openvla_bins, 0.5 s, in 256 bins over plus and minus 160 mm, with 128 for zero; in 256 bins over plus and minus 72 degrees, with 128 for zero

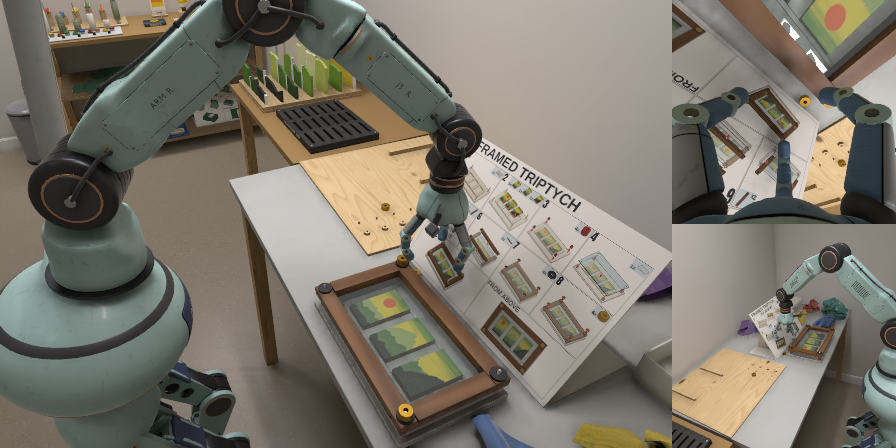R 194 52 898, 2 80 60, -61 -46 64, 88, tips 0 -52 146, 45 26 147, -45 26 146. Base. Camera 1478, -1 -81 -59

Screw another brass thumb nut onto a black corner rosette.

113 123 153 127 118 121 159 128 128 128 128 128 128 128 128 128 128 128 128
